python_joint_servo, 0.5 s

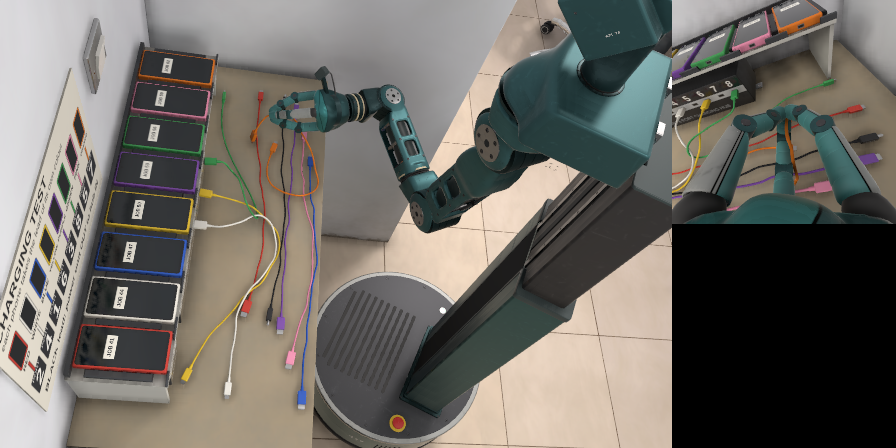R joints 42 4 100 98 -88 64, 519 -87 98, 86 33 -37, -1 -73 -68, 0, tips 0 -5 154, 7 4 155, -7 4 155. Torso joints 663. Base. Camera 205 733 1228, 7 -49 -87, -89 -41 17
arm.servo_j([0.736, 0.070, 1.737, 1.715, -1.527, 1.111])
arm.gripper.move(0.000)
arm.move_thumb(0.000, -0.005, 0.154)
arm.move_index(0.007, 0.004, 0.155)
arm.move_middle(-0.007, 0.004, 0.155)
torso.move(0.663)
base.move(0.000, 0.000, 0.000)

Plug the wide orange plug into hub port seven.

arm.servo_j([0.742, 0.074, 1.661, 1.691, -1.548, 1.053])
arm.move_thumb(0.000, 0.004, 0.149)
arm.move_index(-0.008, -0.005, 0.146)
arm.move_middle(0.007, -0.004, 0.147)
